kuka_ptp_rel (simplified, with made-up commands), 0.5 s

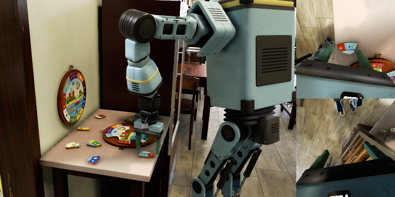R joints 156 9 -138 132 -51 37 -101, 286 -89 330, 0 0 -100, 0 100 0, 110. L joints 54 102 -125 124 20 -26 10, 28 487 36, 0 0 -100, 82 57 0, 74. Torso joints 505. Base. Camera -815 1038 569, 80 -52 -30, -53 -85 4

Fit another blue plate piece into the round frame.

R: PTP_REL {A1 0.04, A2 0.03, A3 -0.02, A4 0.06, A5 -0.03, A6 -0.03, A7 0.02}
L: PTP_REL {A1 1.19, A2 -2.85, A3 -2.22, A4 -2.34, A5 -2.69, A6 0.46, A7 3.78}
